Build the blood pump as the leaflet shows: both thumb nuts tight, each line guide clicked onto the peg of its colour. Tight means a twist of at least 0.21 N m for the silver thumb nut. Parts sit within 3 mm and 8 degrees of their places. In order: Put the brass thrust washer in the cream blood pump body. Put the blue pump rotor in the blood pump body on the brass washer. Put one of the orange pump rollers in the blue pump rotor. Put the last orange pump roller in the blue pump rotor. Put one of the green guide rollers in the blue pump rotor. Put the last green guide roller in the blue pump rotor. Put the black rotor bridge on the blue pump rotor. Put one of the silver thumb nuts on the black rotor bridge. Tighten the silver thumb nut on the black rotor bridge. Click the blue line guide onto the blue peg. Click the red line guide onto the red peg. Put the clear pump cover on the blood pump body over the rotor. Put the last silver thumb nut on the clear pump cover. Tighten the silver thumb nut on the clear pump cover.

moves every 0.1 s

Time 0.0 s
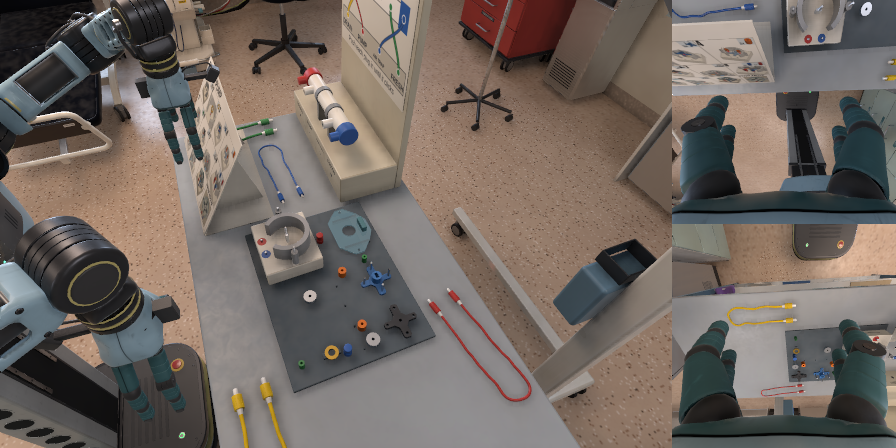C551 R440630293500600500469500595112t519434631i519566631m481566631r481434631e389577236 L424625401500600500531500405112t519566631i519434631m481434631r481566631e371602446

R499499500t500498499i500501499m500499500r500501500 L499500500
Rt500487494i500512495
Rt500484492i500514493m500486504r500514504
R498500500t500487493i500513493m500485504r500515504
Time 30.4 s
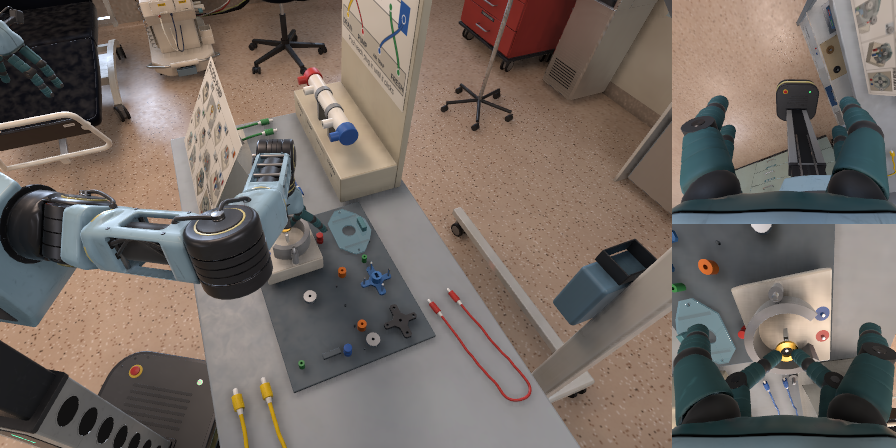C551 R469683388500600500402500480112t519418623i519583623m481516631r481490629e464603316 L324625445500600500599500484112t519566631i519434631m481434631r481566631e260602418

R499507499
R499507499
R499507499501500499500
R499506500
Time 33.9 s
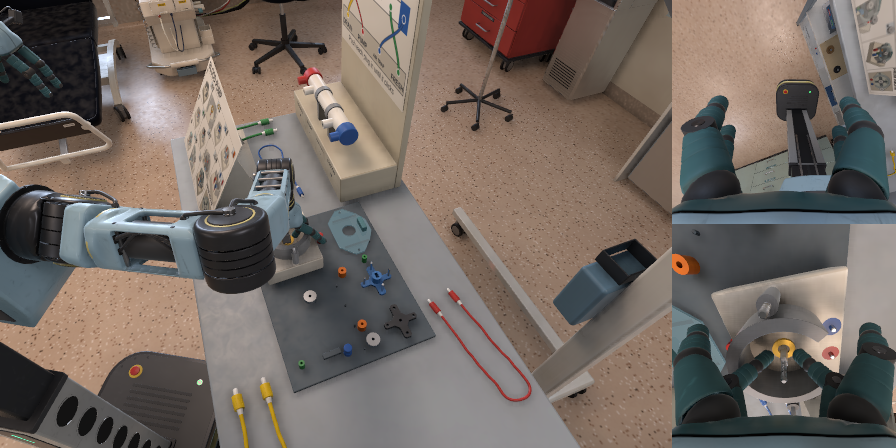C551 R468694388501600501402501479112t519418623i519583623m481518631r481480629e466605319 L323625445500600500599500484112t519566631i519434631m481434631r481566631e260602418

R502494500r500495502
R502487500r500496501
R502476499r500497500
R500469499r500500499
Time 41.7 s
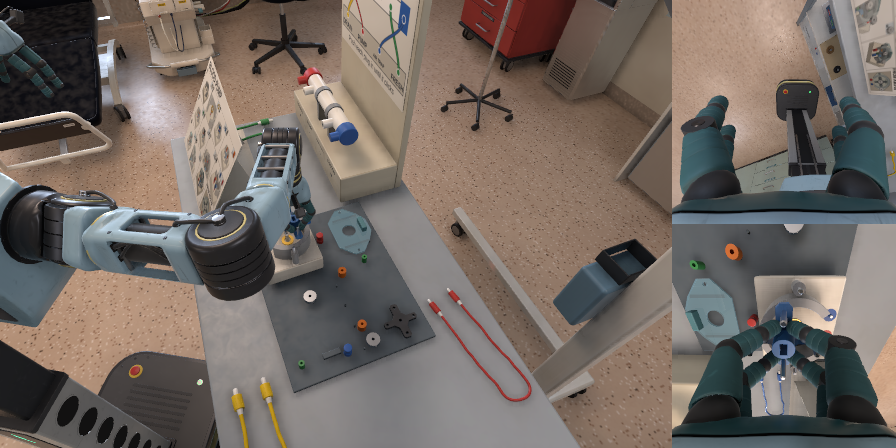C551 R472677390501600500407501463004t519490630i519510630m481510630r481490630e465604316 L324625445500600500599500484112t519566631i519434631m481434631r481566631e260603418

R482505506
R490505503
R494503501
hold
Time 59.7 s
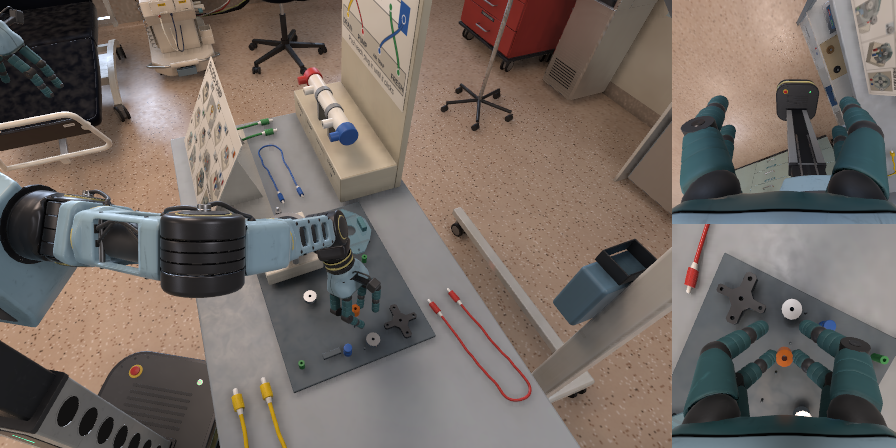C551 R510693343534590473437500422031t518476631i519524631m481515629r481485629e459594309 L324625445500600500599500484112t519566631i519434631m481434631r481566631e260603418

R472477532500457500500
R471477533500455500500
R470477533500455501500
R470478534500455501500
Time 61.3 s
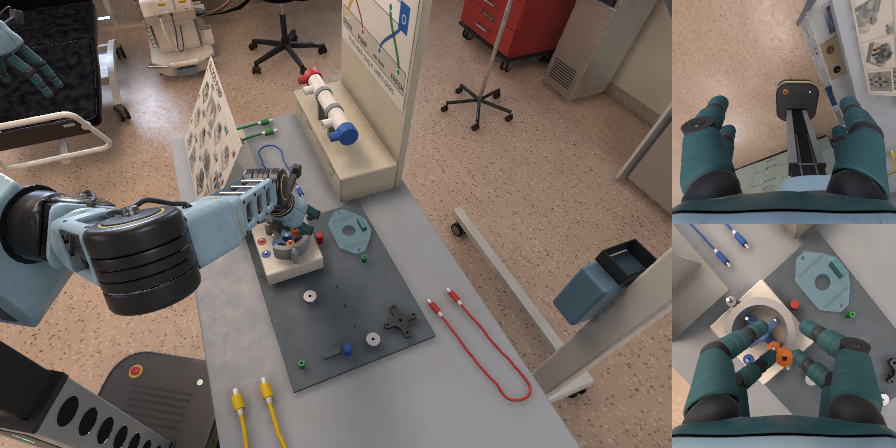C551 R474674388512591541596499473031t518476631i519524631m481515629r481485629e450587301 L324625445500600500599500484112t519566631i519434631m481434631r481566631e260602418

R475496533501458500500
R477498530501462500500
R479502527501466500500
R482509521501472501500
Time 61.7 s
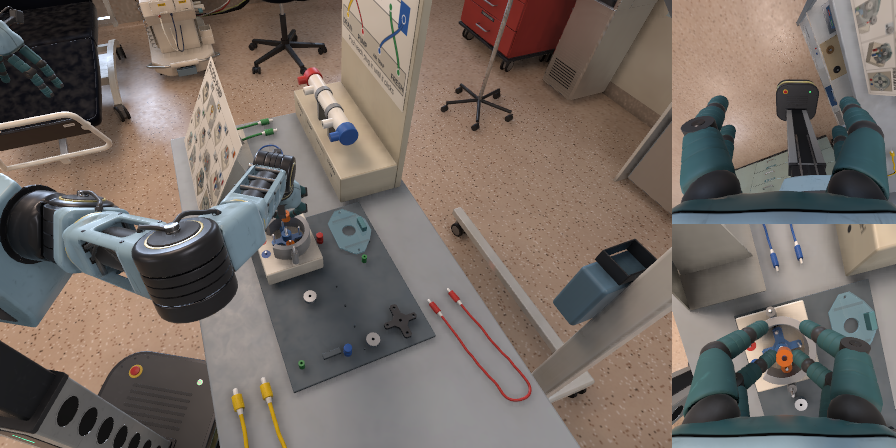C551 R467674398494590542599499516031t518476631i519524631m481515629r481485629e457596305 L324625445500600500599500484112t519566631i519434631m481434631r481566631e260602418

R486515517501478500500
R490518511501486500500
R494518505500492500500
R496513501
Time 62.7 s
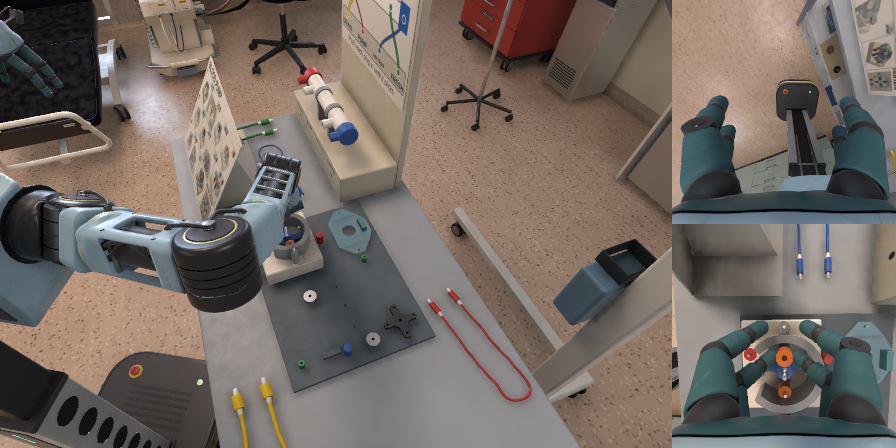C551 R463681403485590540593500536031t518476631i519524631m481515629r481485629e462602311 L324625445500600500599500484112t519566631i519434631m481434631r481566631e260602418

R499502500500499500500
R499503499
R499505499
R499506499
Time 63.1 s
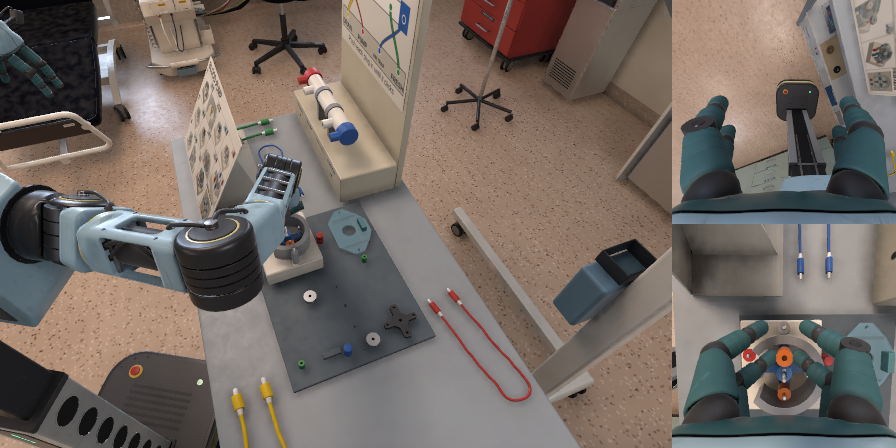C551 R463682403484590540593500537031t518476631i519524631m481515629r481485629e463602311 L324625445500600500599500484112t519566631i519434631m481434631r481566631e260602418

R499506499
R499506499
R499506499
R498506499
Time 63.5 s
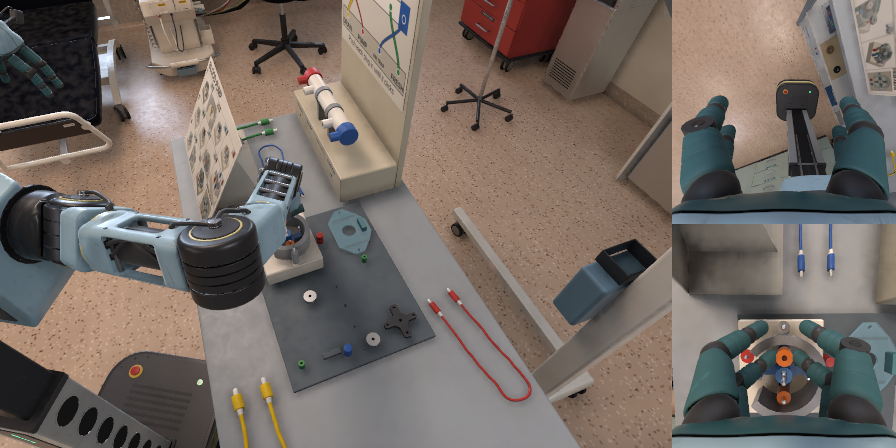C551 R463684403484590540593500537031t518476631i519524631m481515629r481485629e463603312 L324625445500600500599500484112t519566631i519434631m481434631r481566631e260602418

R498506499
R499506499
R499505499
hold
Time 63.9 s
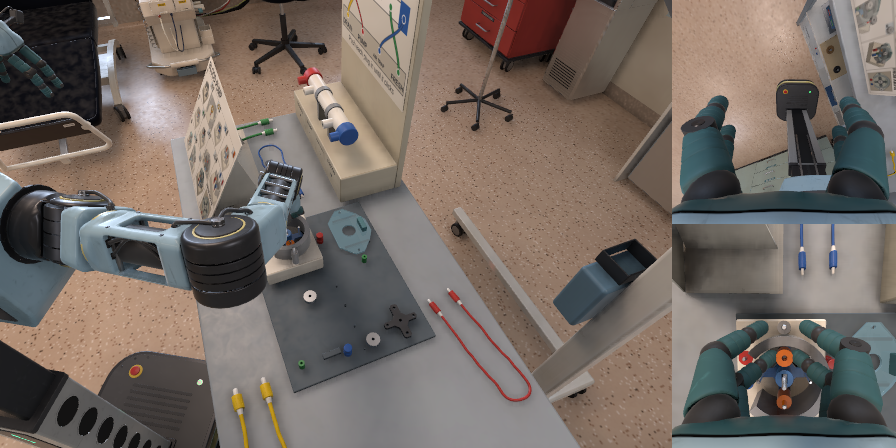C551 R463687403484590540593500537031t518476631i519524631m481515629r481485629e463603313 L324625445500600500599500484112t519566631i519434631m481434631r481566631e260602418

hold
hold
hold
Rm500507500r500493500
Rm500507499r500494499
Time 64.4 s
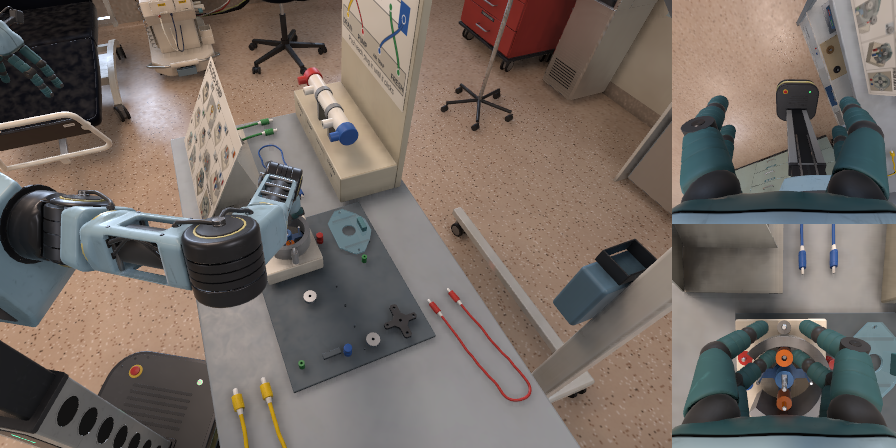C551 R463687403484590540593500537031t518476631i519524631m481516629r481483629e463603313 L324625445500600500599500484112t519566631i519434631m481434631r481566631e260602418

Rr500495498
Rm500508500r500494499
Rm500509501r500492500
Rm500509503r500491502
hold
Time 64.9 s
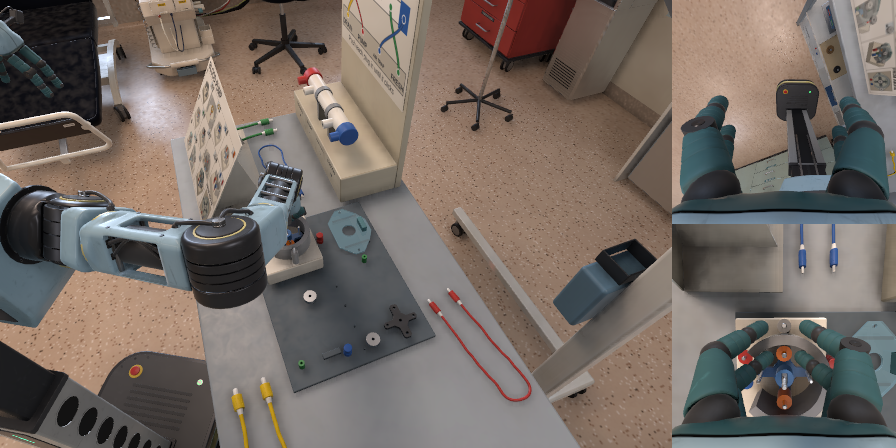C551 R463687403484590540593500537031t518476631i519524631m481520628r481480627e463603313 L324625445500600500599500484112t519566631i519434631m481434631r481566631e260602418

hold
Rm500499501r500501502
Rm500498501r500503502
Rm500497502r500505502
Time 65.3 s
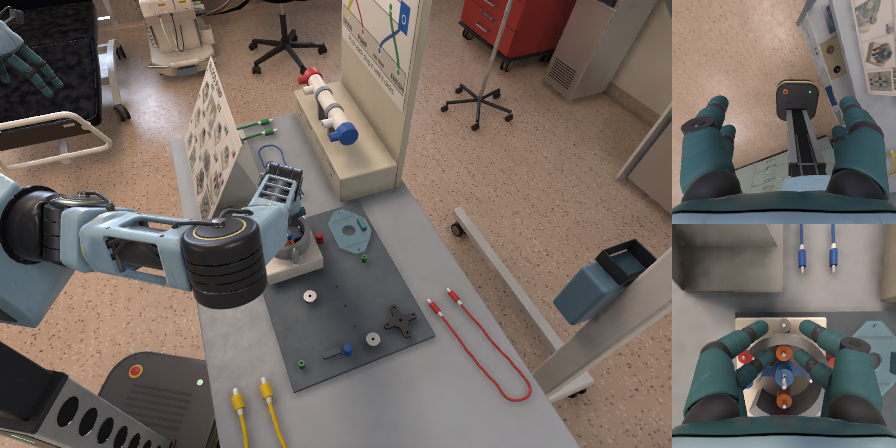C551 R463687403484590540593500537031t518476631i519524631m481519629r481481629e463603313 L324625445500600500599500484112t519566631i519434631m481434631r481566631e260603418

Rm500497502r500504502
Rm500500502r500501502
Rm500503501r500498500
R499498500t500504500i500496500m500504501r500496501
R499492500t500503499i500495499m500499499r500501499
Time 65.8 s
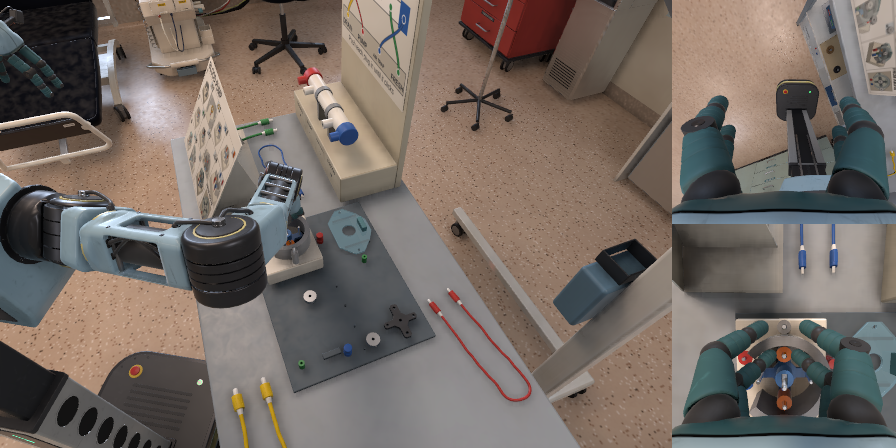C551 R463687403484590540593500537030t518477631i519523631m481516630r481483630e463603313 L324625445500600500599500484112t519566631i519434631m481434631r481566631e260602418

R499483499t500506498i500490497m500494497r500507498
R501473494500503500500t500501500i500499500m500504501r500497501
R504467486498507500500m500506502e488488481
R512471470495516500500e481481474
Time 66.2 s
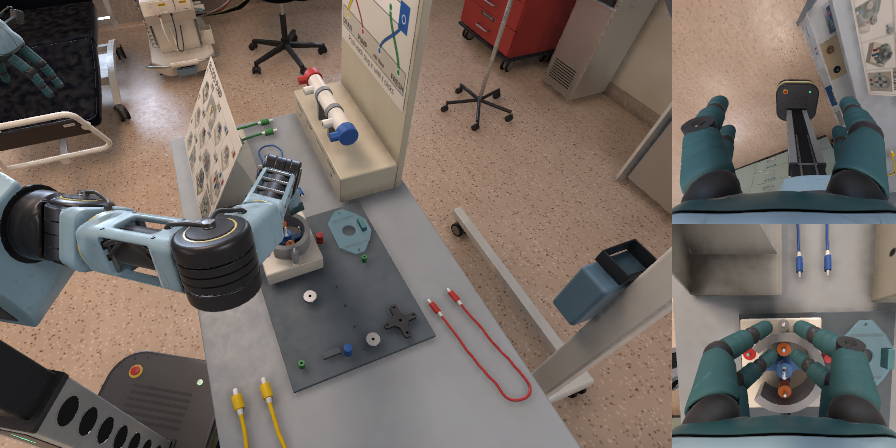C551 R464680402485590540594500535022t518480630i519518630m481517630r481483630e461601310 L324625445500600500599500484112t519566631i519434631m481434631r481566631e260602418

R519479453492525500500m500503501
R525490440490532500500
R527497433489536500500
R526502429488538501500
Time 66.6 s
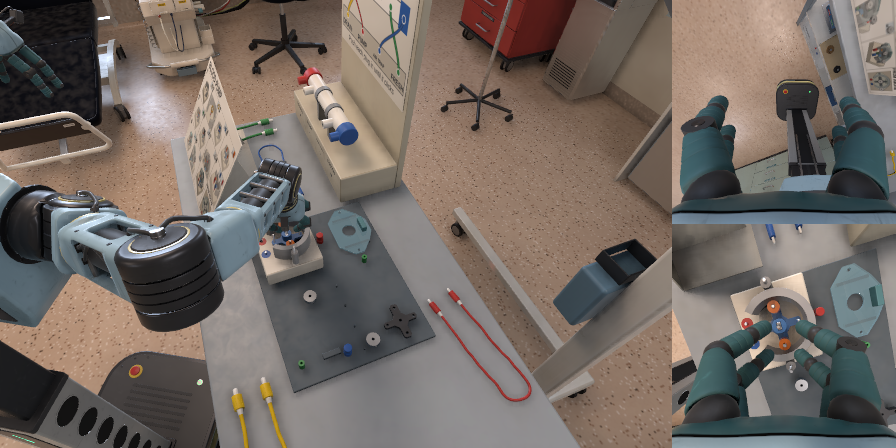C551 R471675385497594535600502505024t518480631i519520631m481520631r481480631e452592300 L324625445500600500599500484112t519566631i519434631m481434631r481566631e260602418

R525507427487538502500
R522511426488538503500
R519515426488538504500
R515519425489538505500
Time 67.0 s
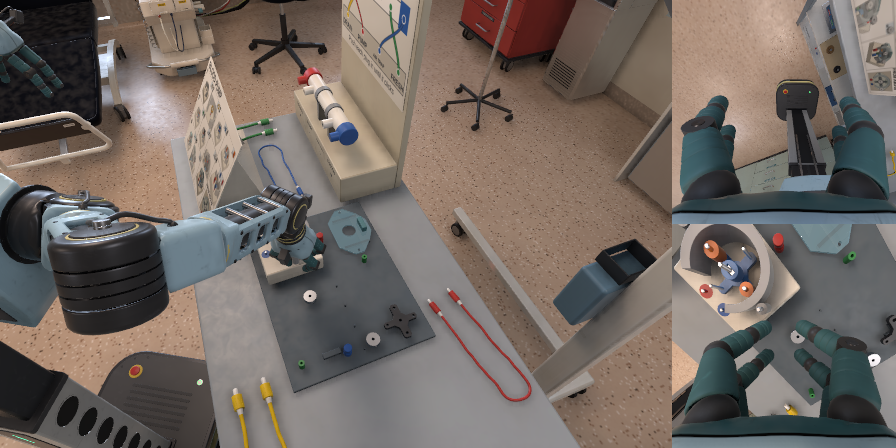C551 R479679362506597522593503463024t518480631i519520631m481520631r481480631e442583295 L324625445500600500599500484112t519566631i519434631m481434631r481566631e260602418

R512522426489537505500e487488499
R509524430490534506500e492495498
R506525434491531506500e497497501
R505523440492528505500e501498502
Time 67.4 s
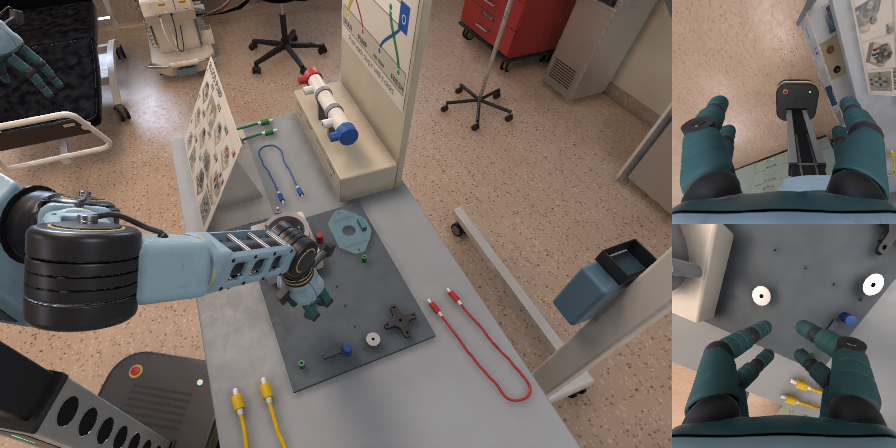C551 R482686340505599510572503431024t518480631i519520631m481520631r481480631e439581294 L324625445500600500599500484112t519566631i519434631m481434631r481566631e260603418

R504521447492525505500e503499503
R502518455493521504500
R502516463495517503500
R501515473496512502500
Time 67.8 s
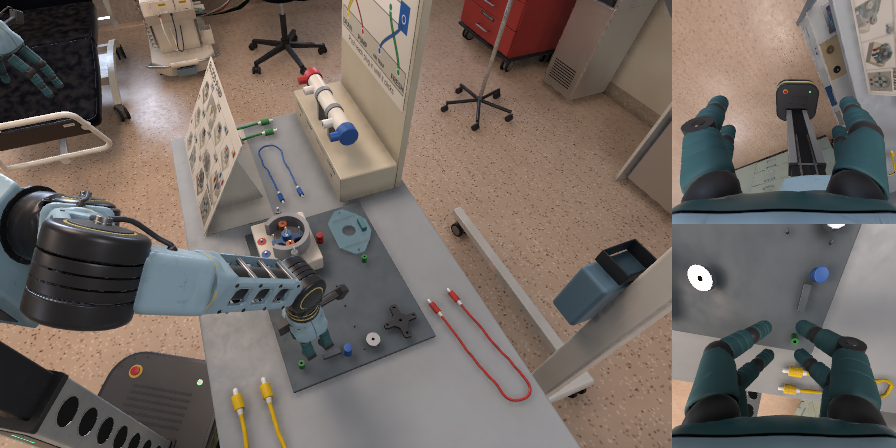C551 R484693325501600502553501415024t518480631i519520631m481520631r481480631e439582295 L324625445500600500599500484112t519566631i519434631m481434631r481566631e260603418

R500514483498508501500
R500510491
hold
R499502498499500500500
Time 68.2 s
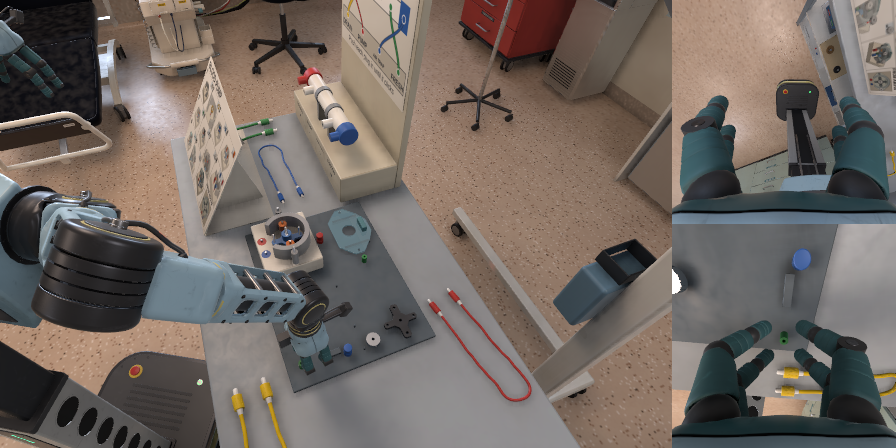C551 R484696321500600501547500412024t518480631i519520631m481520631r481480631e441583295 L324625445500600500599500484112t519566631i519434631m481434631r481566631e261603418

hold
hold
hold
R499504500m500501500r500499500
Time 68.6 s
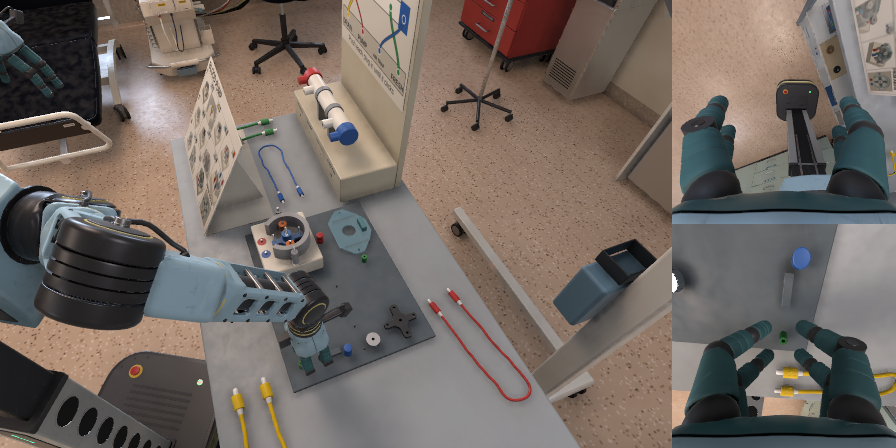C551 R484697321500600500547500412024t518480631i519520631m481520631r481480631e442583296 L324625445500600500599500484112t519566631i519434631m481434631r481566631e260603418

R499510500
R499516500
R499519500
R499518500
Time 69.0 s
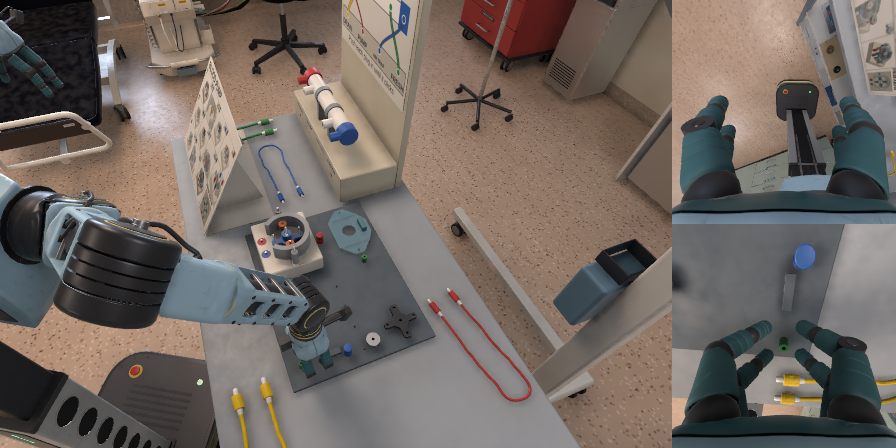C551 R484702321500600500547500412024t518480631i519520631m481521631r481480631e445585297 L324625445500600500599500484112t519566631i519434631m481434631r481566631e261603418

R499516500
R499513499
R499510499
hold
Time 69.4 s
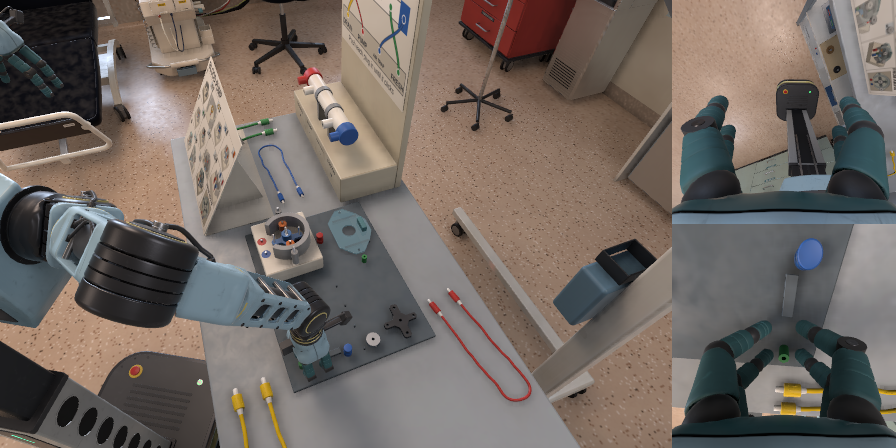C551 R484706321500600500547500412024t518480631i519520631m481521631r481480631e448587298 L324625445500600500599500484112t519566631i519434631m481434631r481566631e260603418

hold
hold
hold
Rm500492500r500507500
Rm500487495r500513495
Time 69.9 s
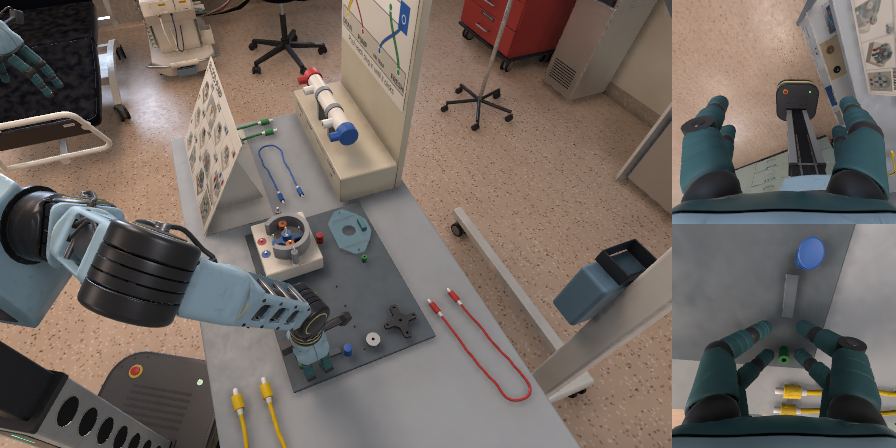C551 R484707321500600500547500412024t518480631i519520631m481517631r481482631e448588299 L324625445500600500599500484112t519566631i519434631m481434631r481566631e260603418

Rm500487495r500513495
Rm500487495r500513495
Rm500487494r500513494
hold
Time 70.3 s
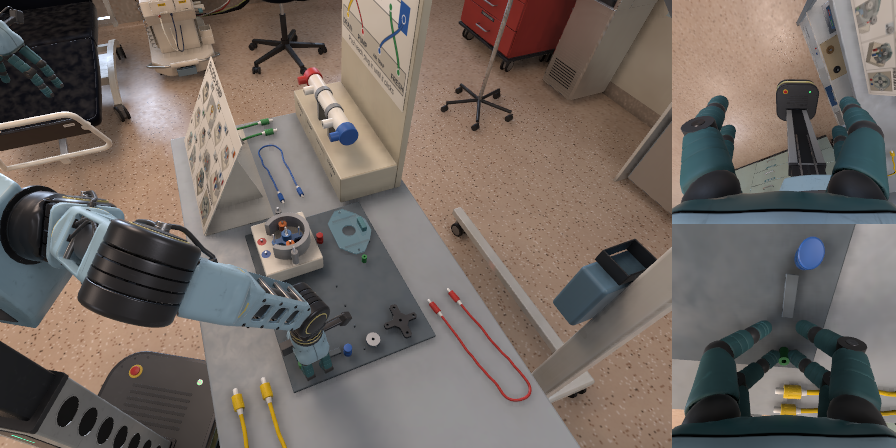C551 R484707321500600500547500412024t518480631i519520631m481512629r481488629e448588299 L324625445500600500599500484112t519566631i519434631m481434631r481566631e260603418

hold
hold
hold
R499492500
R499484502
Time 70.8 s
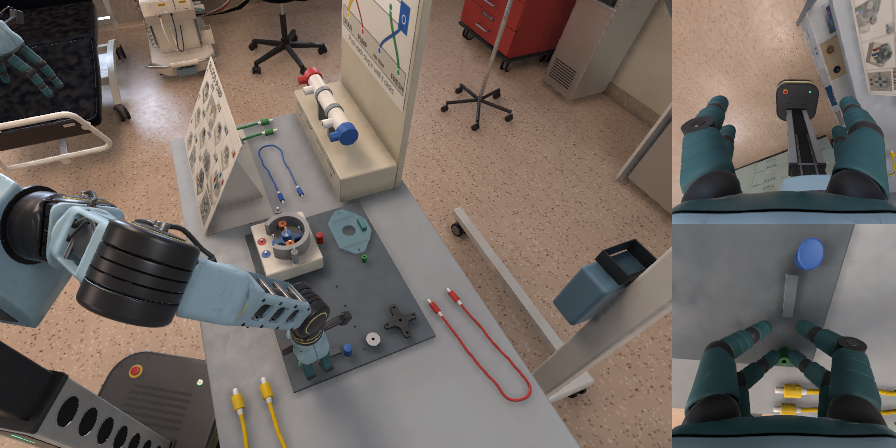C551 R484706321500600500547500412024t518480631i519520631m481512629r481488629e448588298 L324625445500600500599500484112t519566631i519434631m481434631r481566631e260603418

R498476512500501500500
R497472525
R496468541500502500500
R496465553500502500500e499487511
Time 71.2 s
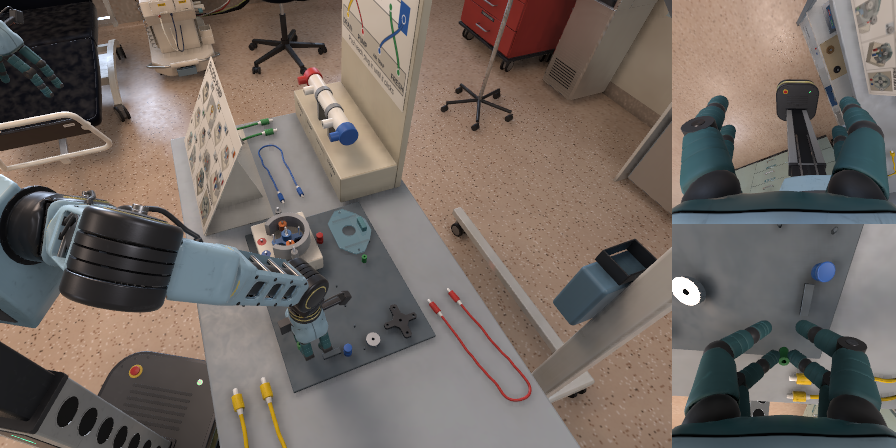C551 R484697330500600499546499411024t518480631i519520631m481512629r481488629e445583300 L324625445500600500599500484112t519566631i519434631m481434631r481566631e261603418

R495463562500503501500
R495462567500503501500
R494464570501503501500
R494467572501503500500
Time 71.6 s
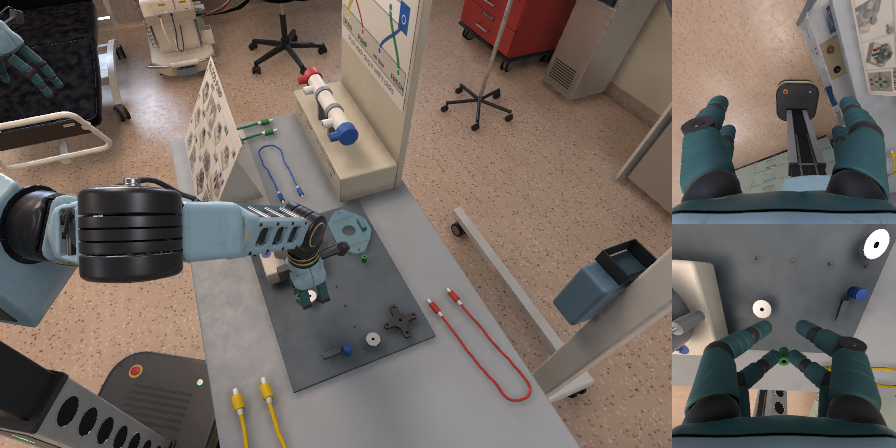C551 R482685351500600499543499410024t518480631i519520631m481512629r481488629e447580305 L324625445500600500599500484112t519566631i519434631m481434631r481566631e260602418

R494472575501503500500
R494476577501503500500
R494481575501503501500
R494486572501503501500
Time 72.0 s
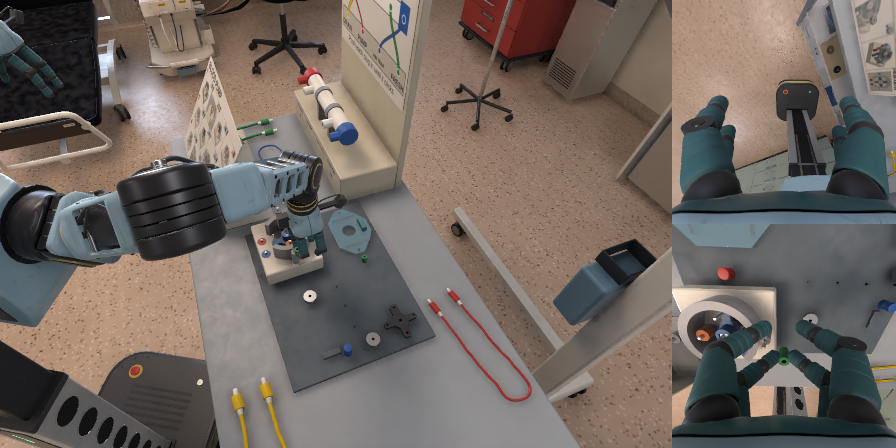C551 R481678375500600498540499408024t518480631i519520631m481512629r481488629e454582314 L324625445500600500599500484112t519566631i519434631m481434631r481566631e260602418

R494491565501503501500
R495496557501503500500
R496505544
R497513532501502500500
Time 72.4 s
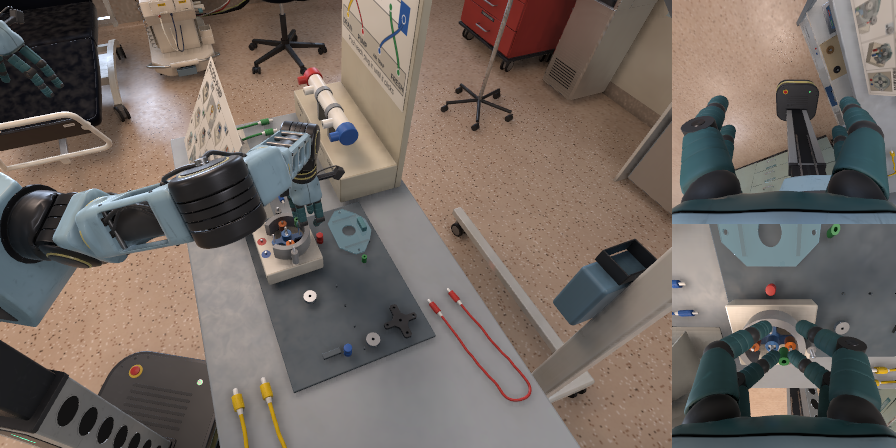C551 R480677393499600498538499407024t518480631i519520631m481511629r481488628e462590325 L324625445500600500599500484112t519566631i519434631m481434631r481566631e260602418

R497518519
R498518510
R498513504
hold
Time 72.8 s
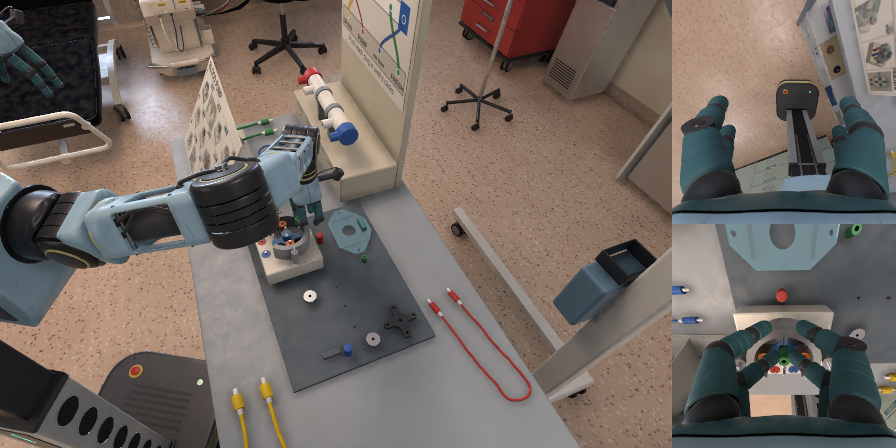C551 R479682397499600499537499407024t518480631i519520631m481511629r481488628e465596329 L324625445500600500599500484112t519566631i519434631m481434631r481566631e260602418

R499502500
hold
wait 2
R499500498
R500502498
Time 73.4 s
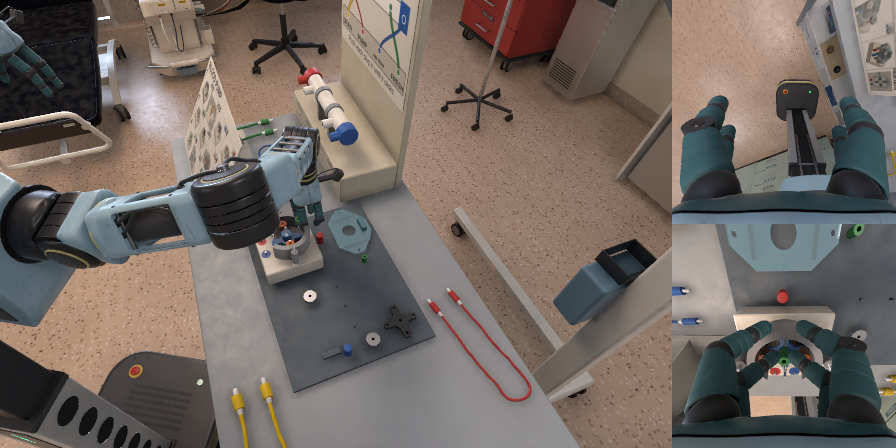C551 R479683397499600499537500407024t518480631i519520631m481512629r481488628e465596329 L324625445500600500599500484112t519566631i519434631m481434631r481566631e260602418

R500503498
R499505499
R499505499
R499505499
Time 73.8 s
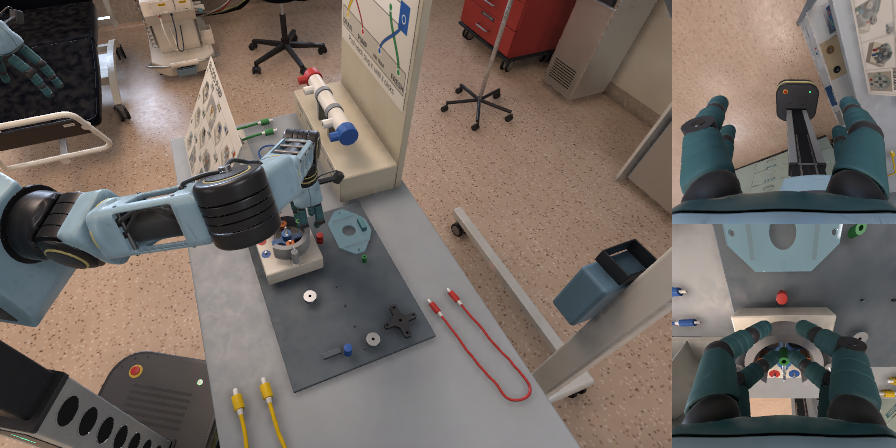C551 R480685397499600499537499407024t518480631i519520631m481511629r481488628e466597329 L324625445500600500599500484112t519566631i519434631m481434631r481566631e260602418

R499505499
R498506499
R498506499
R499506499
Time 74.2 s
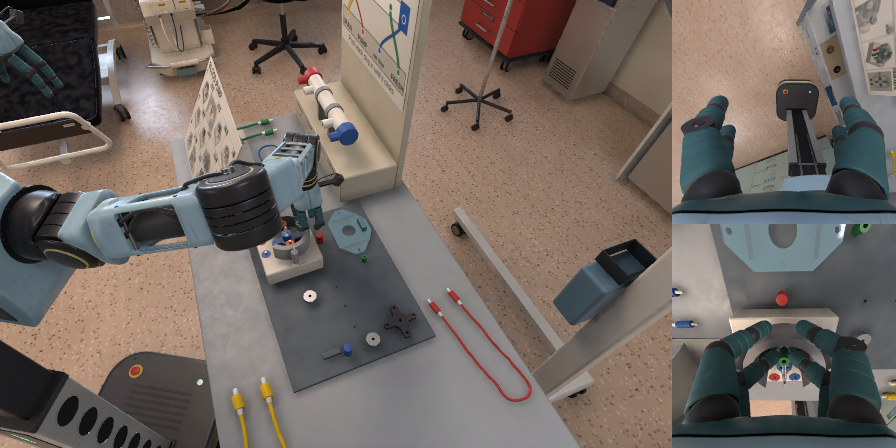C551 R480687397499600499537500407024t518480631i519520631m481512629r481488628e466598330 L324625445500600500599500484112t519566631i519434631m481434631r481566631e260602418

R499505499
R499505499
hold
hold
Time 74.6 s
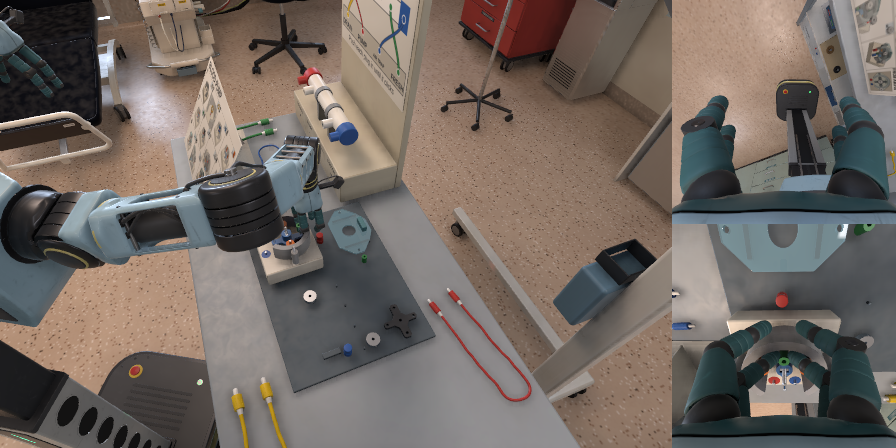C551 R480689397499600499537500407024t518480631i519520631m481511629r481488628e467599330 L324625445500600500599500484112t519566631i519434631m481434631r481566631e260602418

hold
hold
Rm500507499r500494499
Rm500505499
Rm500505498r500495498
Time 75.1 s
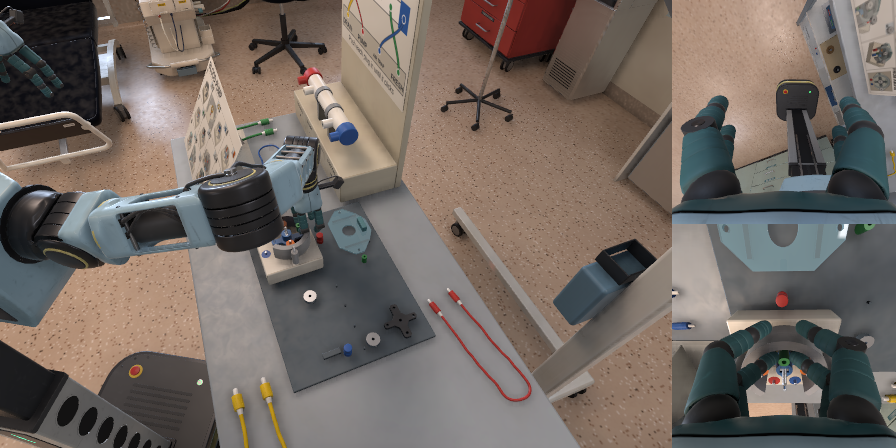C551 R479689397499600499537500407024t518480631i519520631m481514627r481486627e467599330 L324625445500600500599500484112t519566631i519434631m481434631r481566631e260602418

Rm500507499r500493499
Rm500509501r500491501
Rm500510503r500490503
Rm500506503r500493503
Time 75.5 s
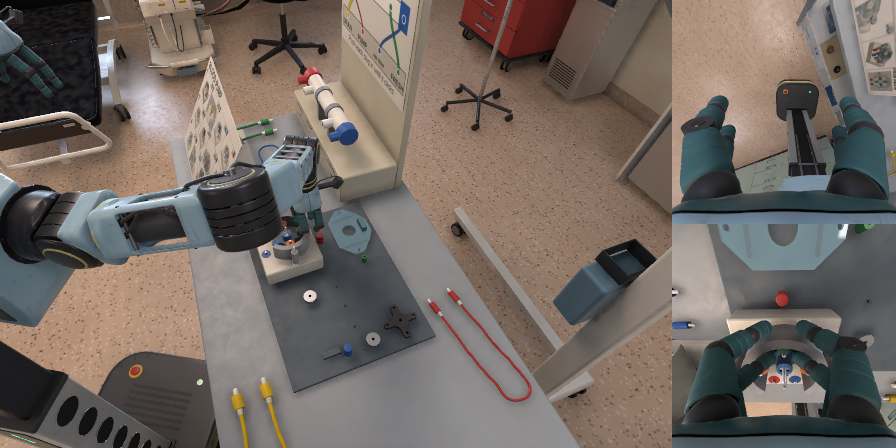C551 R479688397499600499537500407024t518480631i519520631m481518627r481483626e467599330 L324625445500600500599500484112t519566631i519434631m481434631r481566631e260602418

Rm500503503r500497503
Rm500499502r500500502
hold
R501501499
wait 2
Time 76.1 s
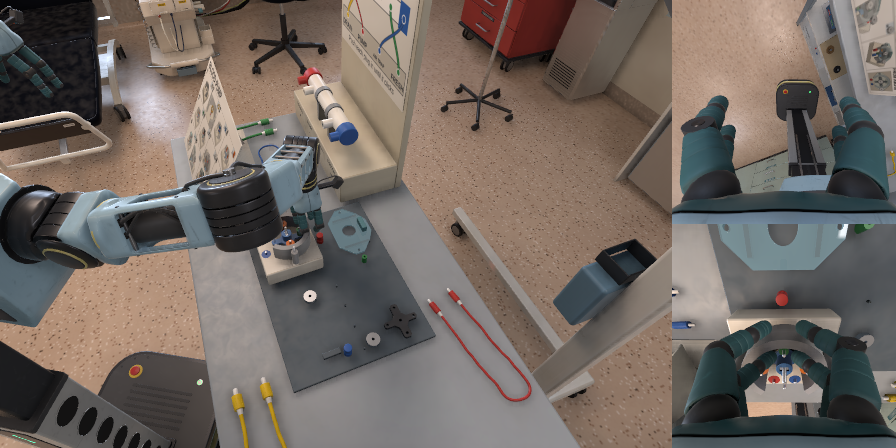C551 R479688397499600499537500407024t518480631i519520631m481516629r481484628e467599330 L324625445500600500599500484112t519566631i519434631m481434631r481566631e260603418

R500492499t500503500i500497500m500501502r500499503
R501482499500501499500
R503468498500503499500t501500500i500499500m500504502r500496502
R506458496500508500500t500504499i500493498m500495499r500504499
